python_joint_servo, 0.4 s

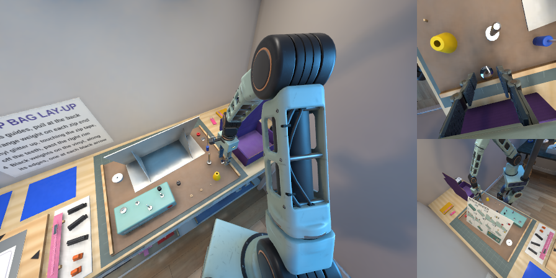R joints -25 38 0 112 4 31 65, 432 203 865, -3 3 -100, 69 72 0, 46. Torso joints 392. Base. Camera -5 158 1525, 63 19 -75, 29 -96 0
arm.servo_j([-0.444, 0.659, -0.001, 1.955, 0.076, 0.541, 1.138])
arm.gripper.move(0.046)
torso.move(0.392)
base.move(0.000, 0.000, 0.000)

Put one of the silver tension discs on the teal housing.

arm.servo_j([-0.443, 0.680, 0.000, 1.953, 0.077, 0.521, 1.136])
